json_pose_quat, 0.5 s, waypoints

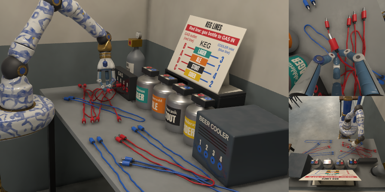R 502 23 883, -4 -35 -94, -58 77 -26, 3, tips 0 -6 148, 14 7 148, -7 3 146. Base. Camera -203 -1610 1478, 46 82 -33, 88 -47 6
{"arm": {"position": [0.502, 0.023, 0.883], "rotation": [0.072, 0.297, -0.938, 0.162], "gripper": 0.003, "thumb": [0.000, -0.006, 0.148], "index": [0.014, 0.007, 0.148], "middle": [-0.007, 0.003, 0.146]}, "base": [0.000, 0.000, 0.000]}

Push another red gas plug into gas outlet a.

{"arm": {"position": [0.539, 0.146, 0.885], "rotation": [0.025, 0.687, -0.711, 0.148], "gripper": 0.000, "thumb": [0.000, 0.005, 0.142], "index": [-0.001, -0.001, 0.140], "middle": [0.004, -0.002, 0.140]}}
